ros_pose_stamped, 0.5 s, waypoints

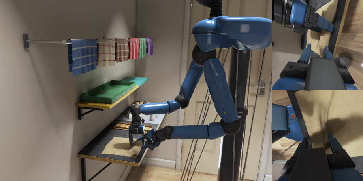R 448 27 788, -8 7 -99, 100 -2 -8, 72. L 403 110 836, 77 -35 -54, -57 1 -82, 45. Base. Camera 106 1441 1468, 24 -95 -22, -97 -25 2
right_pose: {position: {x: 0.4475, y: 0.0270, z: 0.7881}, orientation: {x: -0.714, y: -0.698, z: 0.007, w: 0.053}}
right_gripper: {position: 0.0717}
left_pose: {position: {x: 0.4033, y: 0.1100, z: 0.8356}, orientation: {x: -0.556, y: 0.678, z: -0.432, w: 0.210}}
left_gripper: {position: 0.0451}
base: {forward: 0.0000, left: 0.0000, turn_left: 0.000}

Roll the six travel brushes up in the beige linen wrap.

right_pose: {position: {x: 0.4468, y: 0.0323, z: 0.7778}, orientation: {x: -0.715, y: -0.700, z: -0.006, w: 0.006}}
left_pose: {position: {x: 0.4033, y: 0.1256, z: 0.8362}, orientation: {x: -0.556, y: 0.678, z: -0.432, w: 0.210}}
